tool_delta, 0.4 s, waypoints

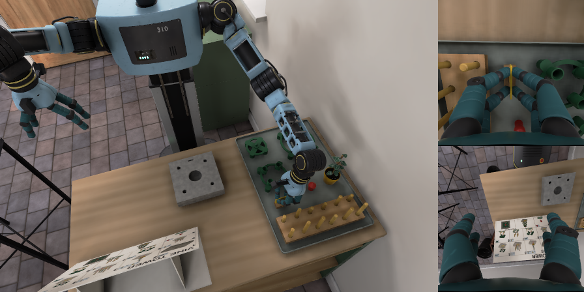R -440 506 453, 0 100 0, 99 0 16, 112, tips 19 -66 131, 19 66 131, -19 66 131, -19 -66 131. L 174 899 415, -24 97 -7, -29 0 96, 0, tips 19 7 131, 19 -7 131, -19 -8 131, -19 7 131. Base. Camera 951, -5 81 59, 100 6 0

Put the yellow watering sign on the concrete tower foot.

R499500500500500500500t500500500i500500500m500500500r500500500 L506500481500500501501t500492497i500512494m500512495r500489495 B501501500
